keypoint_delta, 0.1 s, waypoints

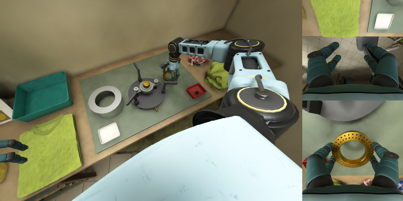R 133 570 547, -1 100 0, -46 0 89, 85, tips 19 -50 132, 19 51 132, -19 51 132, -19 -51 132. L -407 351 11, 2 100 1, 89 -2 46, 62, tips 19 39 131, 19 -39 131, -19 -39 131, -19 39 131. Base. Head -34 59. Camera 664, 0 86 51, 100 0 0

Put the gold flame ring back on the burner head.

R420430480493500513507500487t500534497i500447489m500448490r500552490 L500501499504499503496500499t500500500i500500500m500500500r500500500 B500500500 E501497
